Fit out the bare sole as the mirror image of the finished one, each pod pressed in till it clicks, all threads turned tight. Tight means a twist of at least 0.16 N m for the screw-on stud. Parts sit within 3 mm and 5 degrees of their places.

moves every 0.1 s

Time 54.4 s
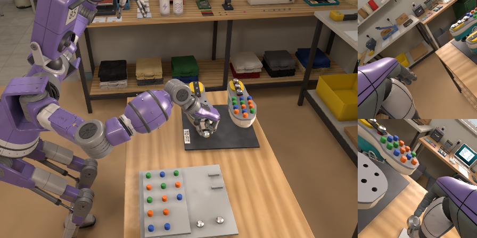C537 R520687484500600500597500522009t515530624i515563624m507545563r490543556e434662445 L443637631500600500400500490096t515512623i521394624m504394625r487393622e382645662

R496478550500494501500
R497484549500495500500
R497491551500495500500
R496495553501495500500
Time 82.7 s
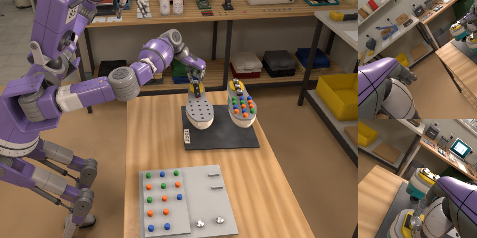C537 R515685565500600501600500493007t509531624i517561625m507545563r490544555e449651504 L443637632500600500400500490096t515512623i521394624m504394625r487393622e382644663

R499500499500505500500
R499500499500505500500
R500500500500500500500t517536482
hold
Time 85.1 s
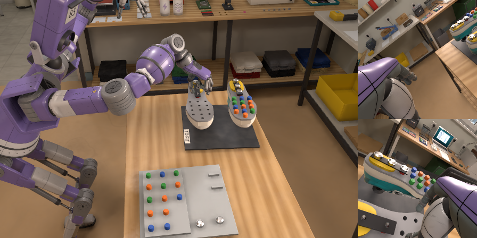C537 R518678530500600500598500480028t515517624i515577626m507543574r490541566e448649477 L443637632500600500400500490096t515512623i521394624m504394625r487393622e381644663

R505504447500504501500
R505504449500504500500e490504467
R506503448499504500500e488501469
R505504447499504500500
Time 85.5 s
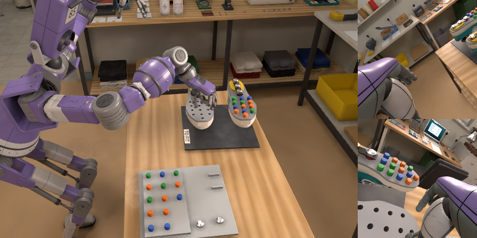C537 R520680506500600500597500474028t515517624i515577626m507543574r490540566e443651462 L443637631500600500400500490096t515512623i521394624m504394625r487393622e381644663

R505509448500504500500
R505512450500504500500
R505515449500504500500
R505517451500504500500
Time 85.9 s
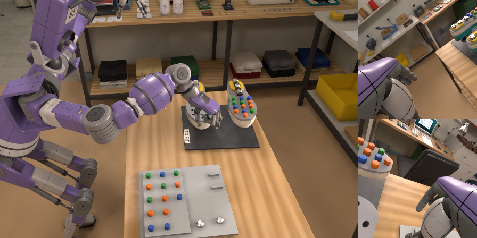C537 R522685483500600500595500468028t515517624i515577626m507543574r490540566e437656451 L443637632500600500400500490096t515512623i521394624m504394625r487393622e381644663

R505518451500504500500e488508481
R505519451500503500500e487506482
R505518450500503500500e489507485
R505519450499504500500e491508488
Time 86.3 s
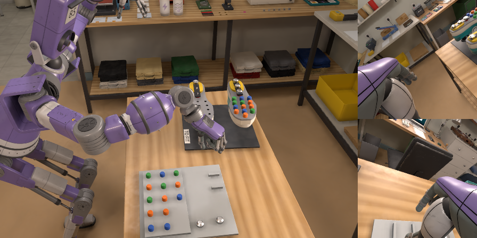C537 R524693461499600500593501463028t515517624i515577626m507543574r490540566e432659443 L443637632500600500400500490096t515512623i521394624m504394625r487393622e381644663

R505518451500504500500e493508491
R505518450500504500500e494507493
R505518450500504499500
R504518451499504499500
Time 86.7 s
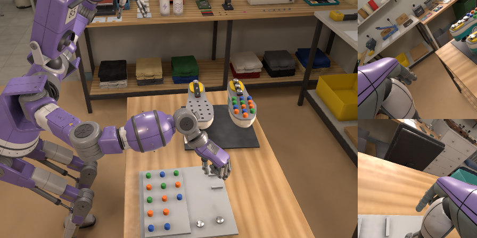C537 R526701440499600500591501458028t515517624i515577626m507543574r490540566e430663440 L443637631500600500400500490096t515512623i521394624m504394625r487393622e381644663

R505518450499504500500
R505518453500504500500
R504519461500504499500
R503518469499504499500
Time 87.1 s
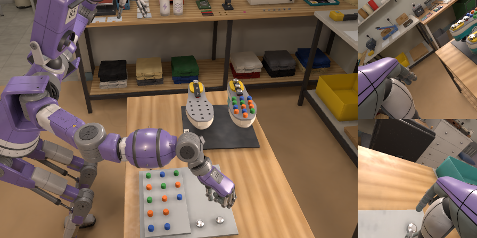C537 R527709419499600501588501453028t515517624i515577626m507543574r490540566e432666443 L443637631500600500400500490096t515512623i521394624m504394625r487393622e382644663

R502511483
R502503495
hold
hold
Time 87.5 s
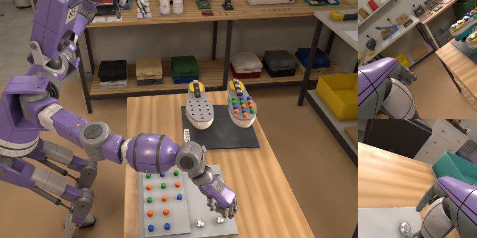C537 R528712415500600500587500451028t515517624i515577626m507543574r490540566e435667446 L443637632500600500400500490096t515512623i521394624m504394625r487393622e382644663

R499510500t501503500i500496500
R499519500t500504500
R500520500t501516497i501484497m500500498r500500498
R500515501t500503500i500498500m499500500r500499500
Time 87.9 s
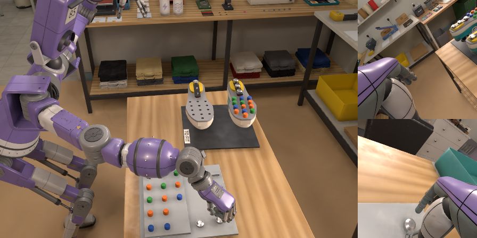C537 R528718414500600500587500451018t515523624i516570625m507543574r490540566e434670445 L443637631500600500400500490096t515512623i521394624m504394625r487393622e382644663

R500511501t501510498i501489497m500500499r500500499
R500508500t499495501i499505501m500500501r500500501
Ri499505501
Rt499493501i499507501
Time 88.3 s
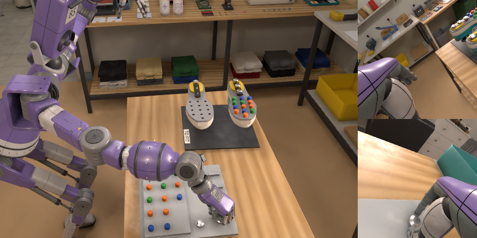C537 R528721415500600500587500451014t515526623i516567625m506543574r490540566e434671445 L443637632500600500400500490096t515512623i521394624m504394625r487393622e382644663

Rt500494501i499507501
hold
Rt500501501i499500501
Rt500505500i500496500
Ri500495500
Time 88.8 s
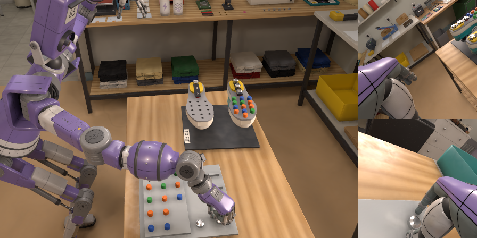C537 R528721415500600500587500451019t515523625i515571626m506543574r490540566e434671445 L443637632500600500400500490096t515512623i521394624m504394625r487393622e382644663

Rt500506500i500494500
Rt500505500i500494500
Rt500504500i500493500
Rt500504500i501492499
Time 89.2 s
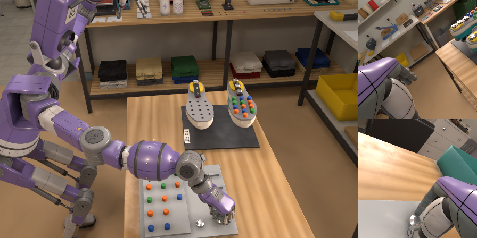C537 R528721415501600500587499451011t515529625i515567626m506543574r490540566e434671445 L443637632500600500400500490096t515512623i521394624m504394625r487393622e382644663

Rt500504500i501491499
Rt500502499i501493498
Rt501507498i502489497m500500498r500500498
Rt501513496i502485495m500500497r500500497
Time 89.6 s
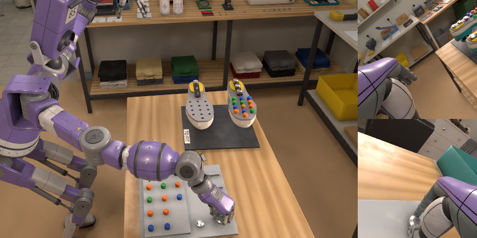C537 R528721415501600500587499451009t515529625i515564626m506543574r490540566e434671445 L443637632500600500400500490096t515512623i521394624m504394625r487393622e382644663

Rt501514496i502486496m500500497r500500497
Rm500500497r500500497
Rt502513496m500500497r500500497
Rm500500497r500500497
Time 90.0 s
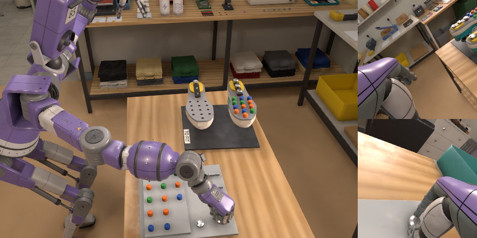C537 R528721415500600500587499451008t515530624i515563626m507544570r490540561e434671445 L443637632500600500400500490096t515512623i521394624m504394625r487393622e382644663

hold
Rm500500497r500501497
R499502500
R499499500m500500497r500501498
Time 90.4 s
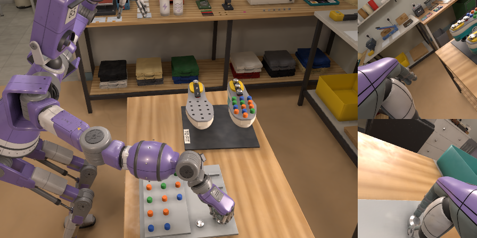C537 R528721415500600500587499451008t515530624i515563626m507544566r490541558e434671445 L443637632500600500400500490096t515512623i521394624m504394625r487393622e382644663

R500496500
R500488500t501513496m500501498r500501498
R500481503
R498479519500496500500e491489488
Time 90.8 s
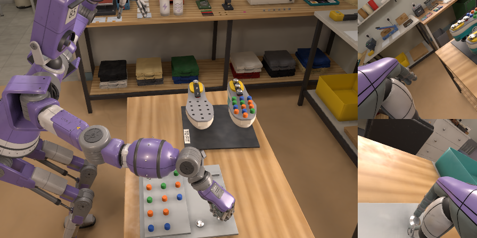C537 R528716415500600500587500451009t515530624i515563626m507545564r490542556e434669445 L443637631500600500400500490096t515512623i521394624m504394625r487393622e382644663

R496480537500491500500e486491482
R494481546501489501500e487494486
R494480550501488501500e492493491
R495479551500488500500e495493495
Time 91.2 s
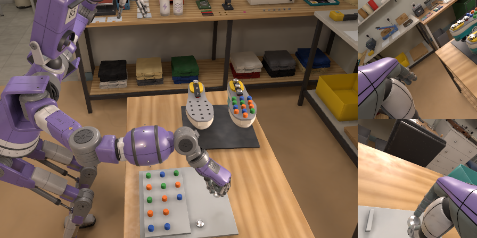C537 R526708434500600500594500465009t515530624i515563626m507545564r490542556e428666438 L443637631500600500400500490096t515512623i521394624m504394625r487393622e381644663

R495479551500488500500e499493499
R495479551501489500500e502493502
R495479551501489500500e503493504
R495480549501488501500e506492507
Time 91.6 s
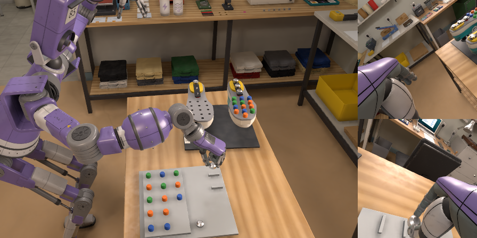C537 R524698456500600499598499481009t515530624i515563626m507545564r490542556e429662439 L443637632500600500400500490096t515512623i521394624m504394625r487393622e382644663

R495479549501488501500
R495479548500489501500
R495478550500489500500
R495479551500488500500
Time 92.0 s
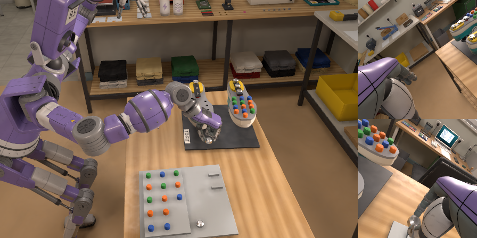C537 R522689478500600500600500498009t515530624i515563626m507545564r490542556e433659444 L443637631500600500400500490096t515512623i521394624m504394625r487393622e382645662

R494480551500488500500
R495482549501489500500e511489518
R495484550501489500500
R495489551500489500500
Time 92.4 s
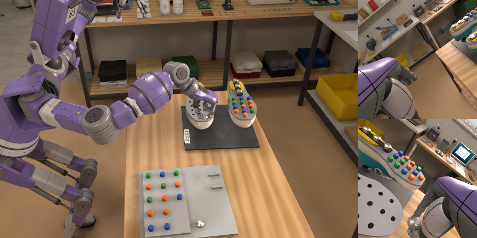C537 R520681500500600500599500516009t515530624i515563626m507545564r490542556e438655452 L443637631500600500400500490096t515512623i521394624m504394625r487393622e381644663

R495494553500489500500
R494496554500488500500
R494496553501488500500t502513497m500500499r500501500e512495528
R495496553501489500500e512494531
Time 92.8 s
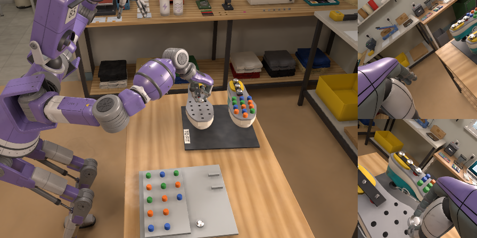C537 R517678524500600500594500534009t515530624i515563626m507545564r490543556e444653464 L443637632500600500400500490096t515512623i521394624m504394625r487393622e381644663

R495498552500489500500e511496532
R496505541500489500500e507501524
R496511529500489500500
R498510513
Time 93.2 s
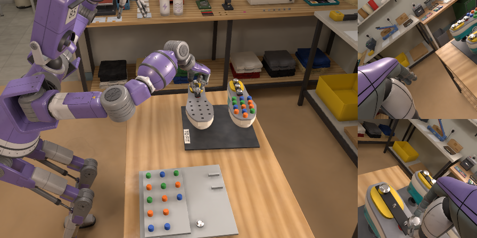C537 R515680542500600499587501549009t515530624i515563626m507545563r490543556e448653476 L443637632500600500400500490096t515512623i521394624m504394625r487393622e382645662

R500503503501498500500
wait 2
R500500500
hold
R500501499
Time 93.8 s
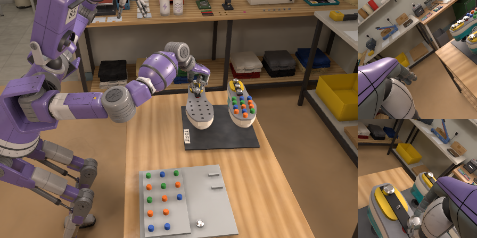C537 R515681543500600500586500551009t515530624i515563626m507545563r490543556e448654476 L443637631500600500400500490096t515512623i521394624m504394625r487393622e382645662

R500503499
R500504500
R500504500
R500504500
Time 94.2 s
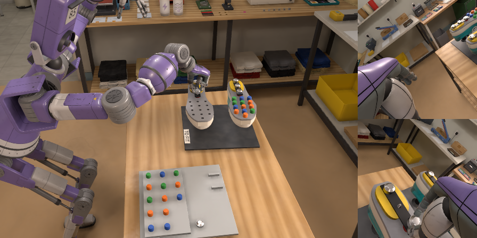C537 R515683543500600500586500551009t515530624i515563626m507545563r490543556e448655475 L443637632500600500400500490096t515512623i521394624m504394625r487393622e382645662

R500504500
R500503500t502514496
R500502500
R500500500
hold
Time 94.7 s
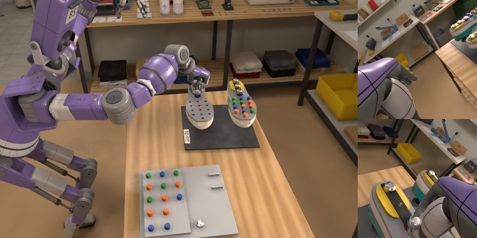C537 R515683543500600500586500551009t515530624i515563626m507545563r490543556e448655475 L443637632500600500400500490096t515512623i521394624m504394625r487393622e382645662

hold
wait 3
R500501500500506499500
R500501500500513500500
R500501500500519500500
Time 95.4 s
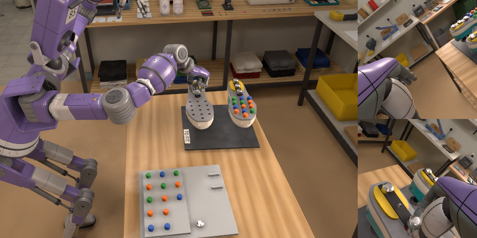C537 R515683543500600500591500542009t515530624i515563626m507545563r490543556e448655476 L443637631500600500400500490096t515512623i521394624m504394625r487393622e382645662

R500501500500523500500
R500501500500526500500
R500501500499526500500
R500501500499527500500e501492518
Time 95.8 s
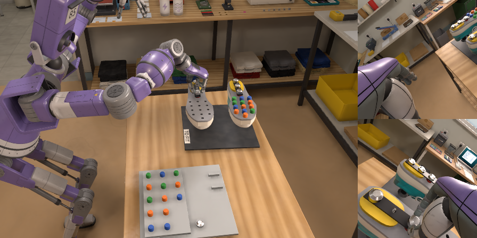C537 R515683543500600500600500506009t515530624i515563626m507545563r490543556e449652480 L443637631500600500400500490096t515512623i521394624m504394625r487393622e382645662

R500501500500527500500
R500501500500525500500
R500501500500521500500
R500501500500512501500
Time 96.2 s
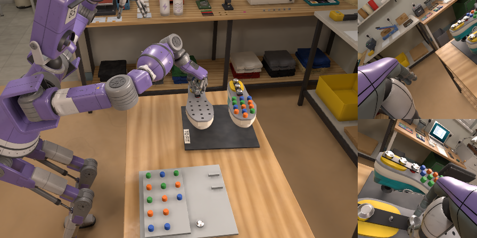C537 R515683543501600500595500469009t515530624i515563626m507545563r490543556e449650489 L443637632500600500400500490096t515512623i521394624m504394625r487393622e382644663

hold
hold
R500503500t502510497i501490497
R500504500500499500500t501503499i501497499
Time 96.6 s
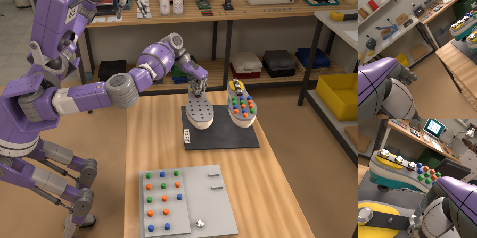C537 R515684543500600500594500466009t515530624i515563626m507545563r490543556e449650490 L443637632500600500400500490096t515512623i521394624m504394625r487393622e382644663

R496504501500496500500t500499500i500501500
R491503500500494500500t500499500i500501500
R487502493500493500500t500497500i499500500e498498479
R489501486500492501500t500497500i500498499
